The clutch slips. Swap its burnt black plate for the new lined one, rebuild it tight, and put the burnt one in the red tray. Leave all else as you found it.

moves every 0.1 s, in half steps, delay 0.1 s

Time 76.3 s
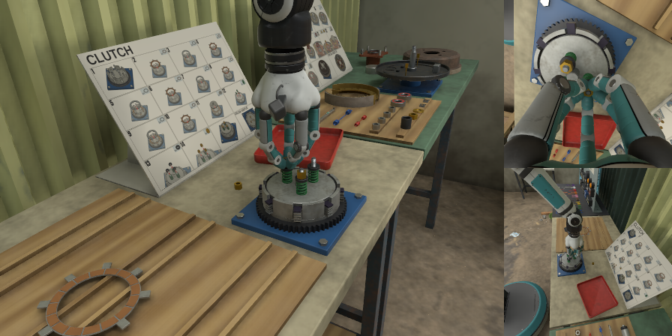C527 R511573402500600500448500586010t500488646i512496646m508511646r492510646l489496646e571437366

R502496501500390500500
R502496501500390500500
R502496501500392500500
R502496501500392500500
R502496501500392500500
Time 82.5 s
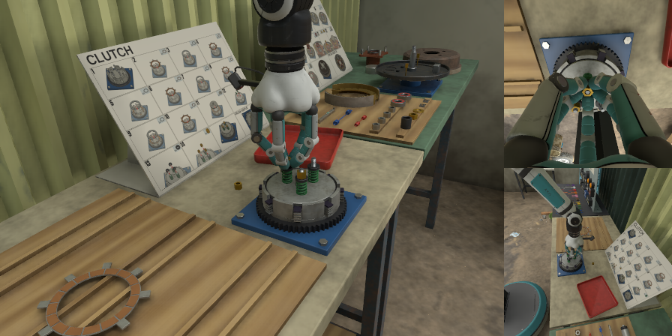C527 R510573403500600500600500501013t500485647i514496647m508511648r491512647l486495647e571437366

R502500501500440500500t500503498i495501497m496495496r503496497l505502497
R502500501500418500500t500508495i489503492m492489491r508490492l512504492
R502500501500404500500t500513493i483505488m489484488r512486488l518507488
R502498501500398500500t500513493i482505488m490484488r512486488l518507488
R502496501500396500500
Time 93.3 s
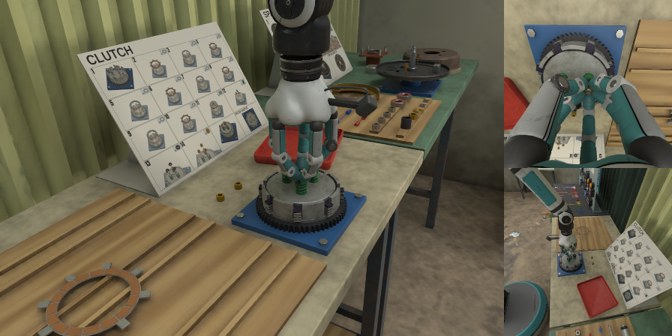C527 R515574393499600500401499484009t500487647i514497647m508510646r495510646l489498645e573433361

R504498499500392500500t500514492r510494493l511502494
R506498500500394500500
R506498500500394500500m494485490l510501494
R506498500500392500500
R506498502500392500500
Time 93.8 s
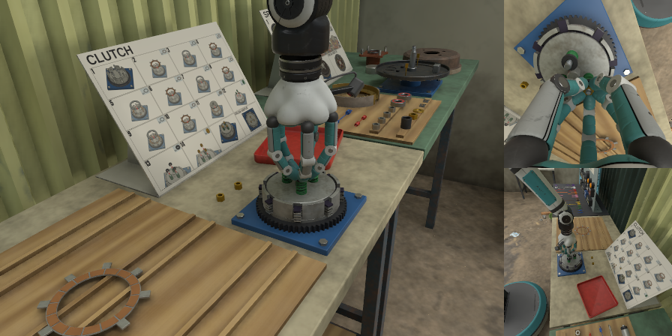C527 R515574392500600500459500409009t500487647i514497647m508509646r495510645l489498645e573433361

R506498502500394500500t501515491r509494494l510500494
R506498502500394500500
R505498504500394500500
R503498503500400500500t501515491i480498489r508495495l510499495
R503498503500436500500
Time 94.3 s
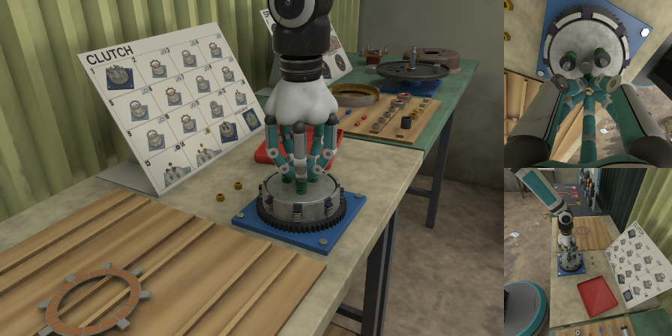C527 R515574392500600500553500415009t500487647i514497647m508509646r495510645l489497645e573433361

hold
Rt501515491l510498495
R503498503500500500500t501515491m493485491
Rt501515491r507495496
R502498501t501515491
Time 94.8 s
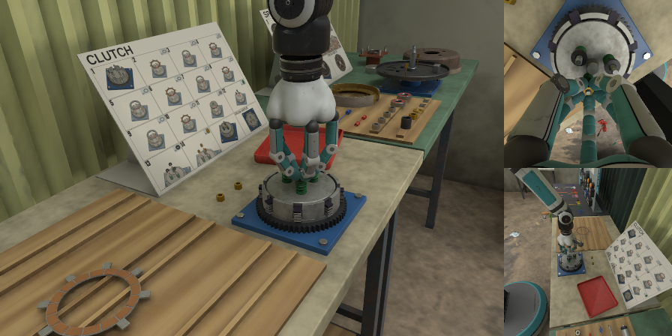C527 R516574392500600500575500434009t500487647i514497647m508509646r495510646l489497645e573433361

Rt501515490l510497495
Rt501515490
Rt501515490
R502498501t501515491
Rt502515491m494486491r506495496
Rt502515491l509498496
Rt502515491
Rt501515492i481500489m494487491r505496496l509499496
R501498503t501507496i490500495m497493496r502498498l504499498
R503498505500504500500t500500499i499500500m500500501r500500501l500500499
R503498505500508500500t500499500i500499500m501500500r500501500l499500500
R503498503500512500500i501499500m501500500l500499500
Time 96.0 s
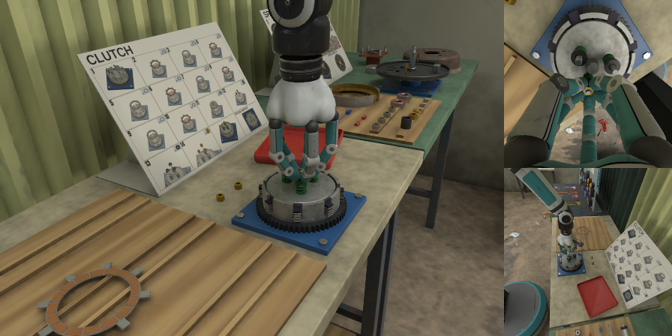C527 R516574392500600500574500433011t500486647i514497647m508510647r495511646l488496646e573433361

R503498503500524500500t500499500m501500499r500500499l500499500
R504498501500542500500t500499499i502499499m501501499r500501499l499499499
R502498501501566503500t500497499i503499500m502502499r499502499l498498499
R502498501501588503500r498502499l498498499
R504498501500600500500t500499500
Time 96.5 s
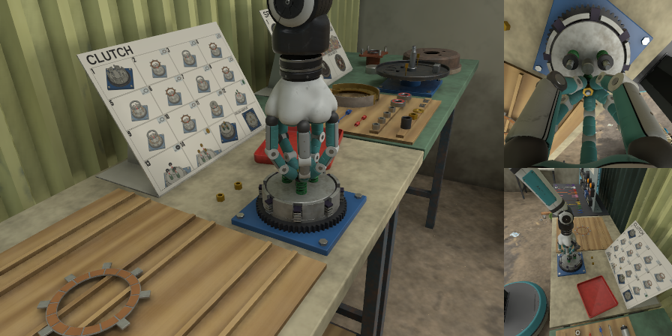C527 R515574392500600500549500413015t500483646i516496647m510512646r494513646l485495645e573433361

R502498501498604499500l500500501
R502500501500604500500r500500501l501500500
R502500501500604500500i500499500m500501501r499501501l500500501
R503498499500606500500r498500501l499500501
R502498501500606500500m500501500
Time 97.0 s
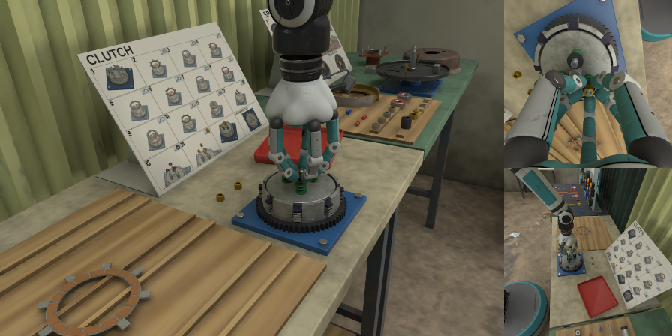C527 R515574392500600500458500409019t500482646i518495647m511513646r492515646l485494646e573433361

R504498501500604500500t500499500r498500500l499500500
R504498501500604500500m500501500l499500500
R502498501500606500500
R502498501500606500500
R502498501499604502500
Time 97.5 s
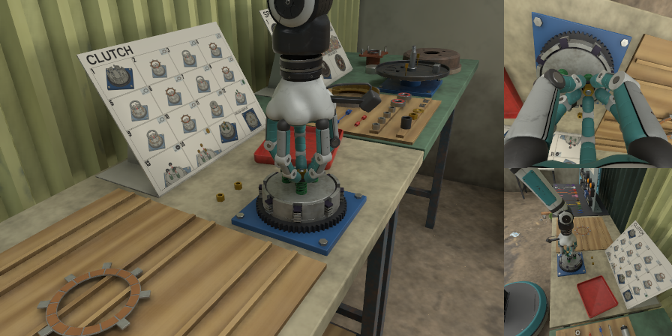C527 R516574393500600500401500483021t500481646i518494647m511515647r490515646l483494646e573433361

R502498501499604502500
R503498499500604500500
R503498499500606500500
R502498501500606500500
R504498501500604500500
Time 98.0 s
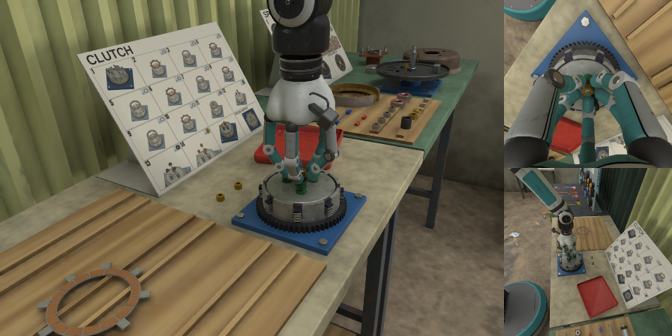C527 R515574392500600500430500572021t500481646i518494647m511515647r489515646l483494646e573433361

R504500501500604500500
R502498501500604500500
R502498501499606502500
R502498501501606503500
R504498501500604500500
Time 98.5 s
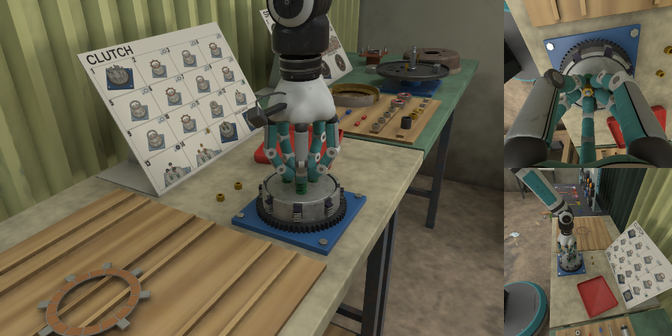C527 R515574392500600500519500598021t500481646i518494647m511515647r489515646l483494646e573433361

R502498501500604500500
R502498501500606500500
R503498499500604500500
R502498501500604500500
R502498501500598500500
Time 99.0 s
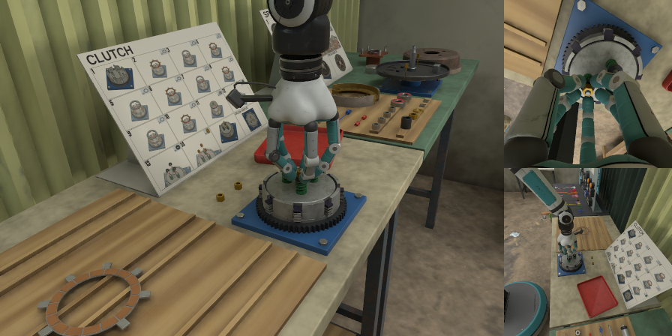C527 R515574392500600500592500540021t500481646i518494647m511515647r489515646l483494646e573433361

R502498501500562500500
R504498501500524500500
hold
hold
R503500499502496501500t500501500i497501499m499499500r501499500l501501500
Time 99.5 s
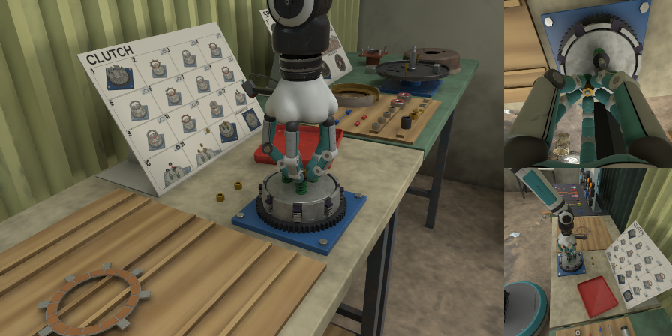C527 R516574393500600500600500493021t500481646i518494647m511515647r489515646l483494646e573433361

R503500499502494501500t500504500i494502499m497496500r502496500l504502500
R502498501500488500500
R502498501500480500500t500504500i495501500m497496500r503496500l505502500
R502498501500462500500t500504501i495501500m497496500r503496500l505502500
R502498501500442500500t500500501i500499500r501500500l500500499
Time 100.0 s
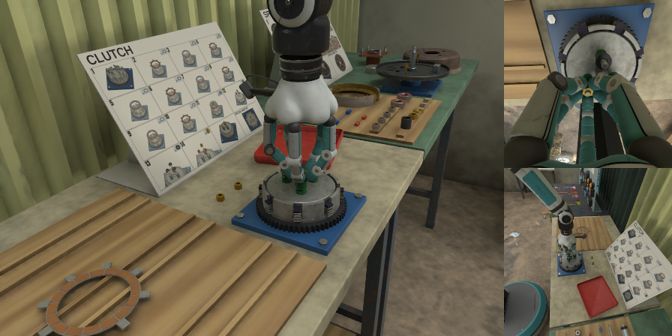C527 R516574392500600501600500502014t500485646i513496647m509511647r491512647l486495647e573433361

R502500501498420499500t500504497i492502495m495494495r504494495l508502495
R502500501498402499500t500509494i486504491m492488491r509489491l514505491
R502498501499392502500t500513492i481505488m490484487r511485488l519506488
R503498499499390502500t500512493m491485489r510486490
R503496499500392500500
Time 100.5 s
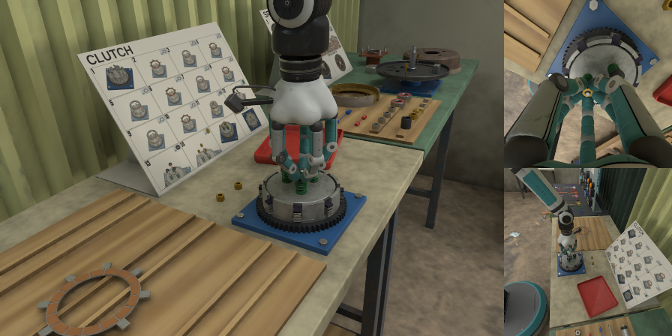C527 R516574393500600500571500571010t500486646i512497646m507510646r492510646l487496646e573433361

R503496499500392500500r510487490
R502496501500392500500
R502496501500392500500
R503496499500390500500
R502496501500390500500
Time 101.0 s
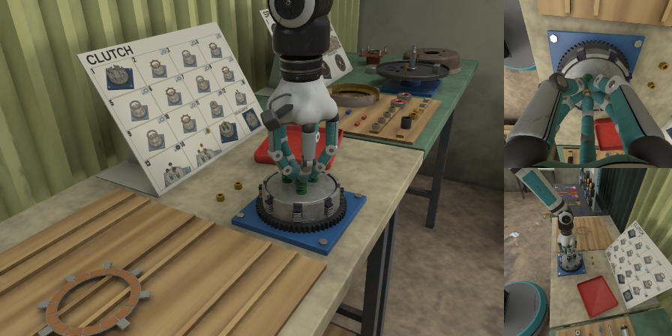C527 R515574392500600500479500598009t500486646i512497646m507510646r492510646l487496646e573433361

R502496501500392500500
R504496501500392500500
R504496501500392500500
R502496501500392500500
R502496501500390500500
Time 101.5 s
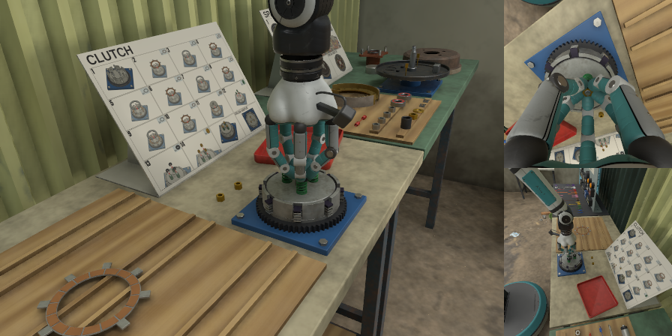C527 R515574392500600500406500535009t500486646i512497646m507510646r492510646l487497646e573433361

R502496501500390500500t500512493i482503489m492485489l518504489
R502496501500392500500
R502496501500392500500
R502496501500392500500
R502496501500392500500
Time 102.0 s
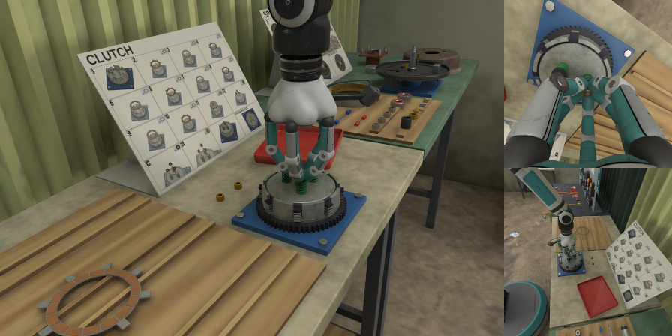C527 R515574392500600500420500440009t500486646i512496646m507510646r492510646l487496646e573433361

R502496501500390500500
R502496501500390500500
R502496501500392500500m493485490r509487491l518503489
R502496501499392502500
R502496501499392502500
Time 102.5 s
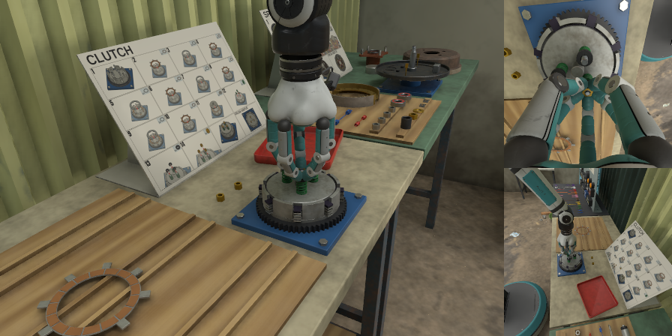C527 R516574392501600500508500400009t500486646i512496646m507509646r492510646l487496646e573433361

R502496501500392500500
R502496501500418500500
R502496501500462500500
hold
hold
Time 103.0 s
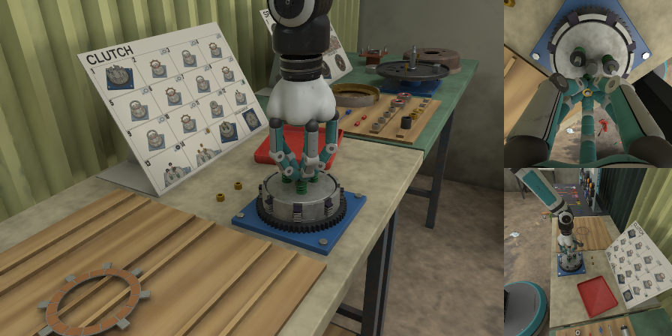C527 R516574392501600500575500433009t500486646i512496646m507509646r492510646l487496646e573433361

R502496501499502502500t500509495i487503492m495489493r506491494l513502493
R502496501499504502500t500503498i496501498m498497498r502497498l504501498
R502498501500508500500t500499500i501500500m500501500r500501500l499500500
R502498501500516500500
R502498501500532500500t500499500m500500499r499500500
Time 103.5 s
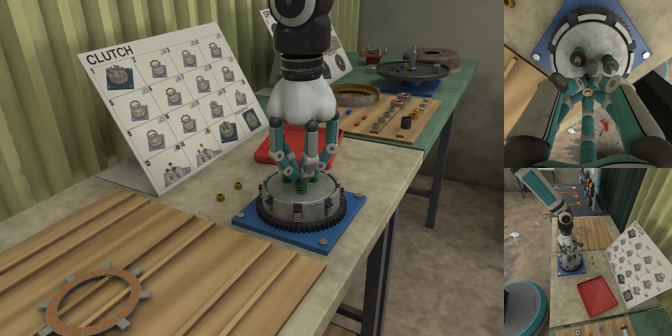C527 R516574392500600500573500431012t500485646i513496647m508511647r492511646l486496647e573433361

R502498501500550500500i500499499m500500499r499500499l499499499
R502498501500574500500t500497499i502499499m501502499r498501499l498499499
R502498501500594500500t500498500i503499500m501502500r498501499l498498500
R502498501500604500500t500499500l498499500
R503498499500606500500i501500500
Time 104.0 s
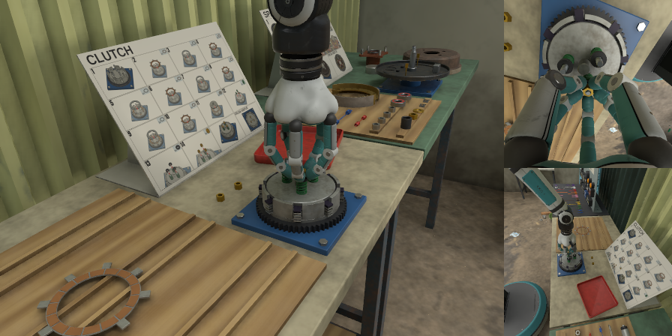C527 R515574392500600500526500403017t500483646i515495646m510513646r490513646l484495646e573433361

R504498499500604500500i501500500m501501500
R504498501500604500500t500499500r500501500
R502500501500604500500m501501500r500501500
R502500501500606500500r500501501l499500501
R502498501500606500500i501499500
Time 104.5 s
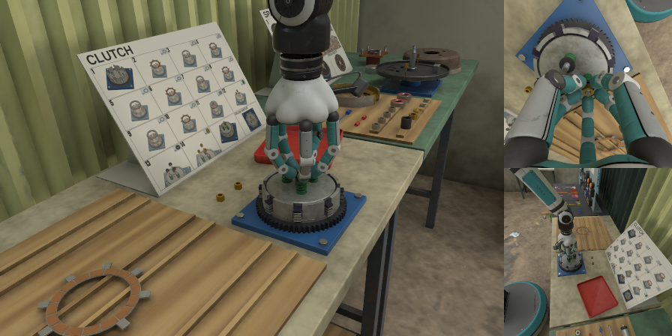C527 R516574392500600500435500424019t500482646i517495646m510514646r490514646l483494646e573433361

R502498501500604500500m500501500
R502498501500604500500
R502498501500604500500
R504498501500606500500
R504498501500606500500
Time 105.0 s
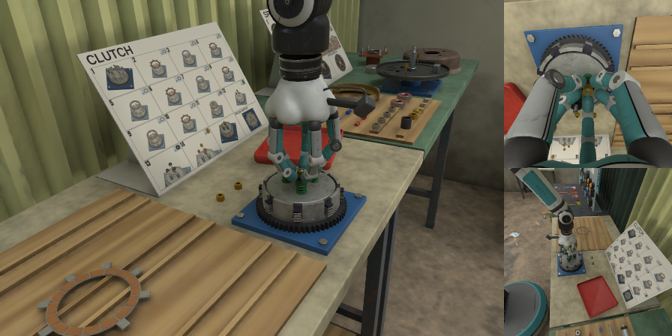C527 R515574392500600500400500510020t500482646i518494646m511515646r489514647l482494647e573433361

R502498501500604500500
R502498501501604503500
R503498499501604503500
R503498499500606500500
R502498501498606499500
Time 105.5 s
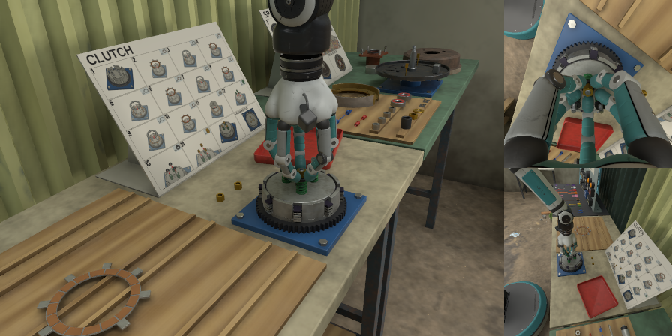C527 R516574392500600501452499588020t500482646i518494646m511515646r489514647l482494647e573433361

R502498501500604500500
R504498501500604500500
R504498501500604500500
R502498501499606502500
R502498501502606501500
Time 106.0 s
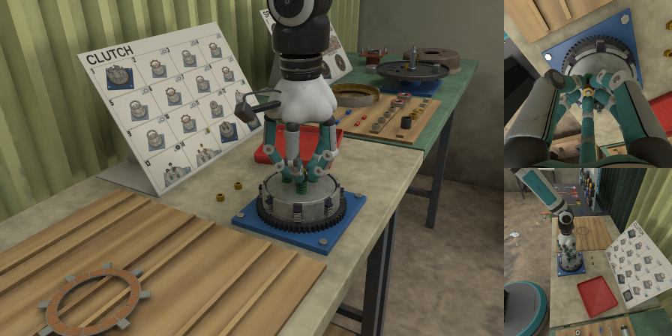C527 R516574392501600500545500589020t500482646i518494646m511515646r489514647l482494647e573433361

R502498501502604501500
R502498501500604500500
R502498501500604500500
R504500501500586500500
R503500499499546502500
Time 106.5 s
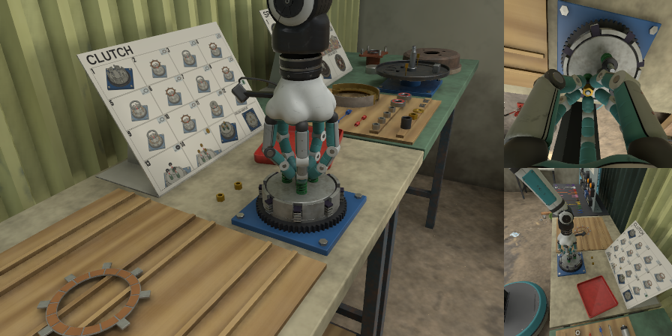C527 R515574392500600500599500514020t500482646i518494646m511515646r489514647l482494647e573433361

hold
hold
hold
R504498501500498500500t500502500i498501500m499498500r502498500l504501499
R504498501500494500500t500504500i496502500m498496500r503496500l506502499
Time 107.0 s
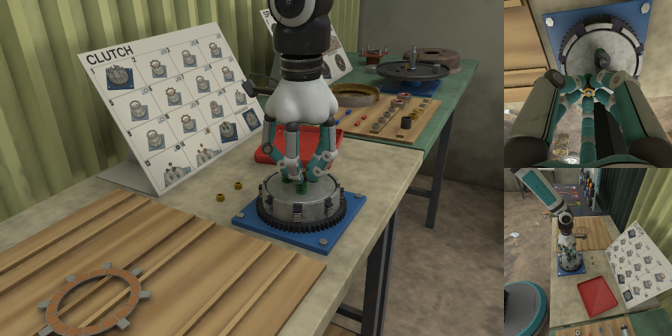C527 R515574392500600500600500494020t500482646i518494646m511515646r489514647l482494647e573433361

R502498501500488500500t500504501r503496500l505502500
R502498501500480500500t500504501i496502500m497496500r503496500l504501500
R502498501500462500500t500504500i495501500m497496500r500499499l499500500
R502498501500442500500t500501500i499500500m499499500r501498499l502501500
R502498501500420500500t500506497i493502496m496494496r506492495l509503496
